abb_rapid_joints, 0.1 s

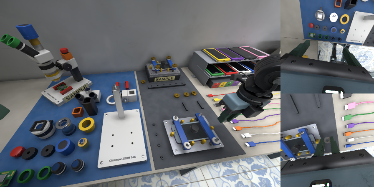R joints 131 71 -94 123 -86 91 -134, 428 -333 63, 1 1 -100, 11 -99 0, 21. L joints 159 67 -83 126 126 -112 68, 334 299 265, 1 1 -100, 0 -100 -1, 110. Torso joints 319. Base. Camera 222 -3 414, 71 -2 -71, -3 -100 0
T_ROB_R: MoveAbsJ [130.6,70.9,-93.8,122.9,-86.0,91.2,-134.3], vmax, fine, tool0;
T_ROB_R: g_MoveTo 20.5;
T_ROB_L: MoveAbsJ [158.8,66.7,-82.9,125.9,126.5,-112.4,67.6], vmax, fine, tool0;
T_ROB_L: g_MoveTo 110.0;
Set_torso [318.8];
Set_base [0.0,0.0,0.0];

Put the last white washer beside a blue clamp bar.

T_ROB_R: MoveAbsJ [132.4,63.4,-92.9,120.7,-83.5,92.4,-129.0], vmax, fine, tool0;
T_ROB_R: g_MoveTo 10.8;
T_ROB_L: MoveAbsJ [158.6,66.8,-83.0,126.0,126.3,-112.3,67.5], vmax, fine, tool0;
Set_torso [319.8];
Set_base [0.1,0.0,0.0];
